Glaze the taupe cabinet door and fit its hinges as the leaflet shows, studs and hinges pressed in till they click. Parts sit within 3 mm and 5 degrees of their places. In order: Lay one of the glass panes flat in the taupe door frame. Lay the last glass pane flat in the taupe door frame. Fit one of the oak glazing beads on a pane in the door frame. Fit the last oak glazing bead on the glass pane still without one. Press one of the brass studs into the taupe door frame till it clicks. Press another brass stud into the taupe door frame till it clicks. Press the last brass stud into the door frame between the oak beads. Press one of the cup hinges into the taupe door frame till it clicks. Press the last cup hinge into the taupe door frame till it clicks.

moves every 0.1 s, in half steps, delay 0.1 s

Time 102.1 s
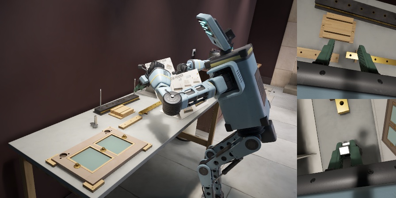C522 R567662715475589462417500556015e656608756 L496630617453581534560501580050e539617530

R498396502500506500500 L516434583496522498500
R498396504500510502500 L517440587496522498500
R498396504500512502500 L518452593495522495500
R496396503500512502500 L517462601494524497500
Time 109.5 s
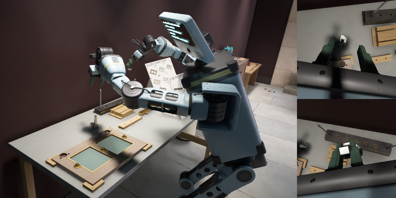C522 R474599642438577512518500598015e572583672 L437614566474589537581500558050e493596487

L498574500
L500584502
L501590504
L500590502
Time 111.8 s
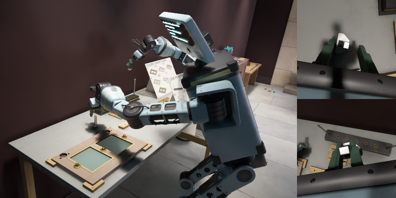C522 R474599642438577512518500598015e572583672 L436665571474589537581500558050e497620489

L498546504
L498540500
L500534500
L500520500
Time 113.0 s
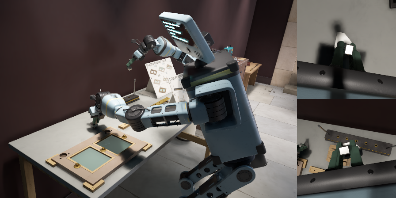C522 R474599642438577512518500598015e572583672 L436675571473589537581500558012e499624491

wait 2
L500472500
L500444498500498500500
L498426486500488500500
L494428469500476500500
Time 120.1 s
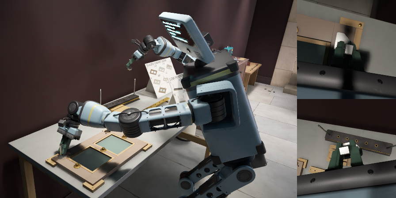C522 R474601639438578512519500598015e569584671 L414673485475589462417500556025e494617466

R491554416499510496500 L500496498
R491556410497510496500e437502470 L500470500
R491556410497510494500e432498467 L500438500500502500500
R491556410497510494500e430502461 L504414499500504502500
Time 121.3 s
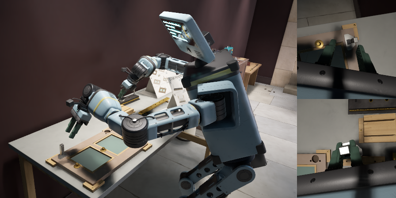C522 R468638582452585522542501591015e526591637 L427646481453586479454497589045e501612431

R491552410497510496500e454528418 L548482490498550504500
R493558412499510496500e461534414 L550488490498548504500
R491554412499510496500e467534411 L548484490499548506500
R491554412497510496500e473534410 L548486490497548506500
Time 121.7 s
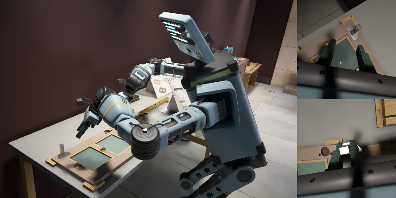C522 R466650562457587524549500587015e517598618 L437641479444583496490497599045e511610415

R493554414497508496500e479534411 L548486490498546504500
R493544429498508498500 L539486493499538504500
R495532447498506498500 L529490494499528504500
R498518471 L516496498500516502500
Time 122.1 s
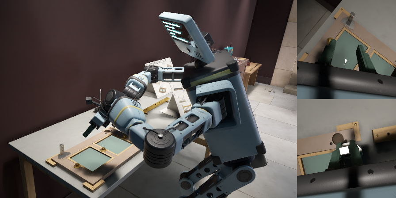C522 R464661545462589526555500583015e514605601 L447638476442580513521499598045e521607405

R499506490 L506498501500506500500
hold
hold
hold
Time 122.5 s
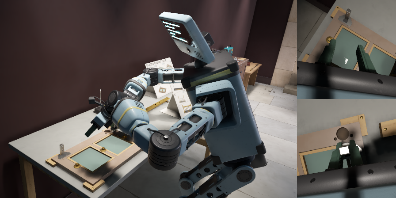C522 R464662542462589525556500583015e513605600 L448638476442580516526500597045e522607404

hold
R485504508
R468510516500502500500
R461512517
R462512515500500502500
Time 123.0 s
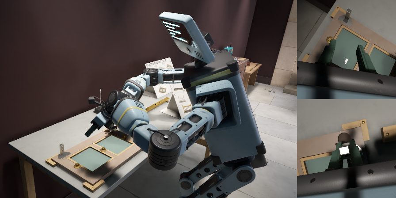C522 R458664545463589526557500582015e513606599 L448638476442580516526500597045e522607404

R470518512
R481522508
R490518503
R496512501
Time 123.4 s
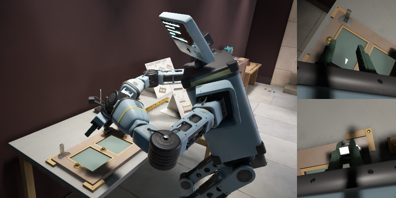C522 R453668547462589525556501583015e514608598 L448638476442580516526500597045e522607404

R500508502
R502510500
R502512500
R500514500
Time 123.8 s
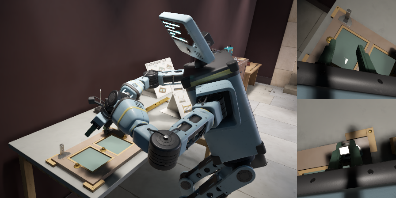C522 R453670547462589525556501583015e514609598 L448638476442580516526500597045e522607404

hold
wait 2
R500516500
R500524500
R500534502498500500500
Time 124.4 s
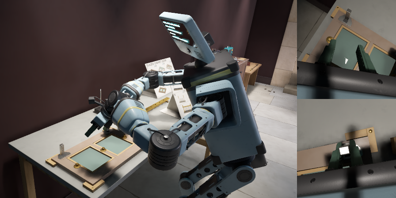C522 R453670547462589525556501583015e514610598 L448637476442580516526500597045e522607404

R502542502
R502546502
R502550502
hold
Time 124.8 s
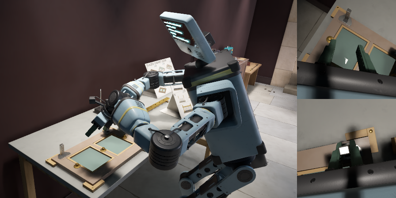C522 R453671547461588526557501582015e514610597 L449637476442580516526500597045e522607404

R502550500
hold
hold
R502534500
R502520500
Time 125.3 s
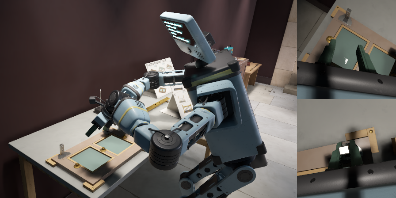C522 R453671547460588526557501582015e514610597 L449637476442580516526500597045e522607404

R502510500
R502502500
R502498500
R500496500
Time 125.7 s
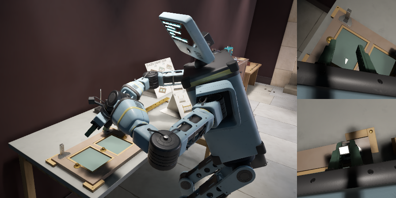C522 R453671547461588526556501583015e514610598 L448638476442580516526500597045e522607404

R500494500
hold
hold
R502496500498502498515
R502498500498502498530
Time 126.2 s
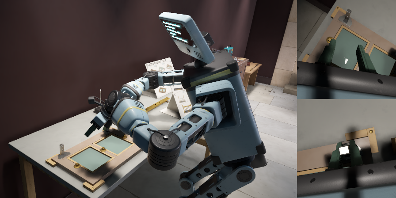C522 R453671547461588526556501583016e514610598 L448637476442580516526500597045e522607404

R502500498
R500496498
R500472500
R500444500
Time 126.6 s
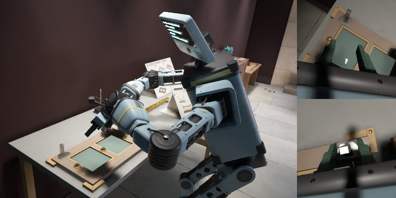C522 R453669547462589526557501582045e514608598 L448638476442580516526500597045e522607404

R502420500
R508408501500500500540
R527410508500500500540e500446528
R548418516498500500540
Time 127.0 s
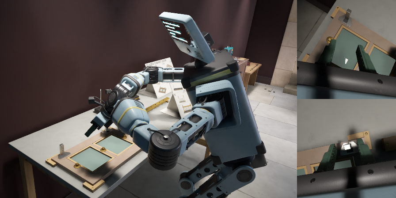C522 R455651547462589525557501582056e513598602 L448638476442580516526500597045e522607404

R566430523498500500540
R576442524500500498532
R578446524e512458546
R574448522e517432542
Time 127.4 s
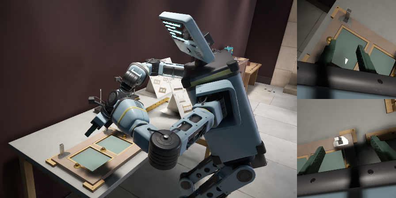C522 R470636552462589524556502583110e515589613 L448638476442580516526500597045e522607404

R562458520e517430528
R545470514e513456522
R523488507e507482511
R508496503
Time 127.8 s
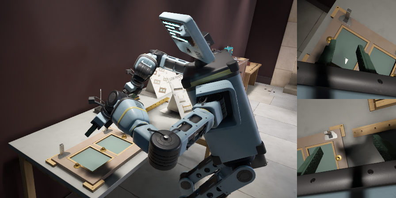C522 R482628556461589525556501583110e518579618 L448637476442580516526500597045e522607404

hold
hold
hold
hold
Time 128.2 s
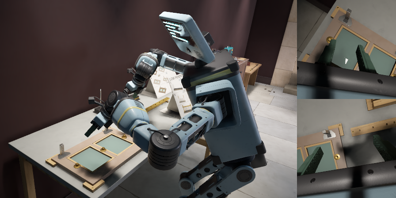C522 R482628556462589525556501583110e518579618 L448638476442580516526500597045e522607404

hold
hold
hold
hold
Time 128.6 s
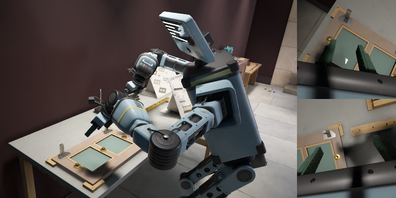C522 R482628556462589525556501583110e518579618 L448638476442580516526500597045e522607404

hold
hold
hold
hold
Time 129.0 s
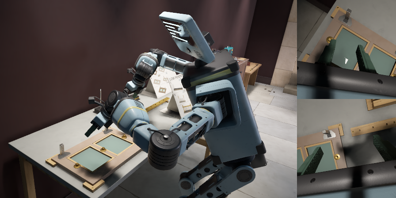C522 R482628556462589525556501583110e518579618 L448638476442580516526500597045e522607404

done
